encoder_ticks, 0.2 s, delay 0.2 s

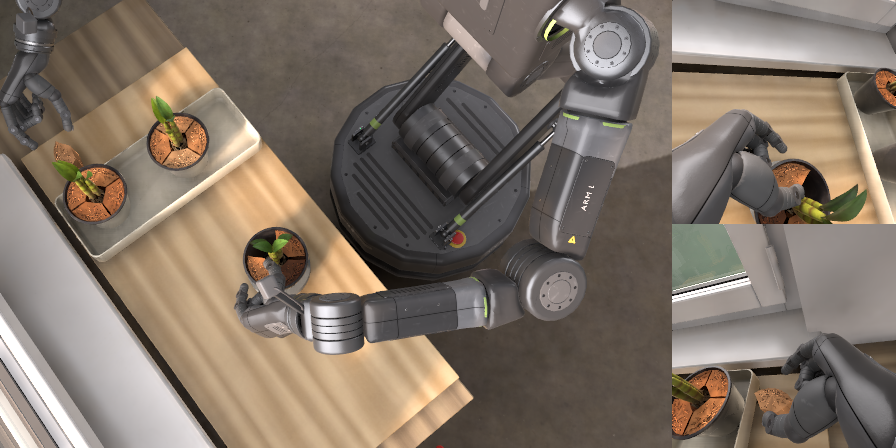R joints 63 37 -51 42 104 -48 10, 687 -303 107, 8 76 -64, 97 -20 -11, 32, tips 16 14 124, 15 79 125, 6 43 74, -10 40 66, -21 39 60. L joints 53 33 -43 79 77 -69 53, 563 114 116, -30 -74 -60, -89 -2 46, 27, tips 15 -18 124, 15 -75 126, 7 -44 68, -10 -41 60, -22 -40 54. Torso joints 288. Base. Camera 617 386 1239, -18 -23 -96, -78 62 0
2767,2473,1473,2522,3236,1506,2158,32,16,14,124,15,79,125,6,43,74,-10,40,66,-21,39,60,2651,2426,1557,2944,2924,1265,2653,27,15,-18,124,15,-75,126,7,-44,68,-10,-41,60,-22,-40,54,288,0,0,2048

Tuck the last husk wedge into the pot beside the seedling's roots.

2767,2472,1473,2521,3236,1505,2157,33,15,14,124,15,79,125,6,43,74,-10,40,66,-21,39,60,2686,2416,1562,2904,2936,1241,2636,27,15,-18,124,15,-76,126,7,-44,73,-10,-41,64,-22,-40,58,288,0,0,2048
